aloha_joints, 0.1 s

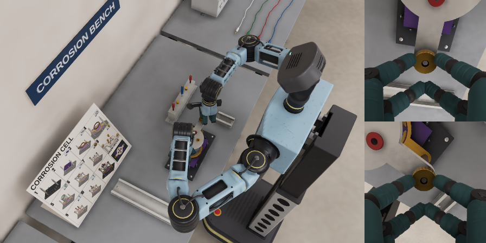R joints 71 15 -80 110 74 -100 139, 349 20 1014, -1 0 -100, 68 -73 -1, 19, tips 19 -18 130, 19 16 130, -19 4 126, -19 -5 126. L joints 92 74 -100 136 -96 84 -103, 341 236 1013, 0 0 -100, -97 -25 0, 18, tips 19 17 130, 19 -17 131, -19 -5 126, -19 4 126. Torso joints 784. Base. Camera 49 750 2329, 25 -43 -87, -84 -54 3
[1.599, 1.290, -1.745, 2.374, -1.672, 1.461, -1.798, 0.16, 0.019, 0.017, 0.130, 0.019, -0.017, 0.131, -0.019, -0.005, 0.126, -0.019, 0.004, 0.126, 1.242, 0.266, -1.402, 1.920, 1.299, -1.747, 2.423, 0.17, 0.019, -0.018, 0.130, 0.019, 0.016, 0.130, -0.019, 0.004, 0.126, -0.019, -0.005, 0.126, 0.784, 0.000, 0.000, 0.000]

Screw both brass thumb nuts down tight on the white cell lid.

[1.661, 1.291, -1.803, 2.363, -1.656, 1.449, -1.991, 0.03, 0.019, -0.015, 0.113, 0.020, 0.029, 0.093, -0.019, 0.026, 0.101, -0.019, -0.028, 0.100, 1.246, 0.262, -1.401, 1.917, 1.302, -1.750, 2.435, 0.04, 0.020, 0.013, 0.114, 0.012, -0.029, 0.091, -0.019, -0.027, 0.101, -0.019, 0.026, 0.101, 0.783, 0.000, 0.000, 0.000]
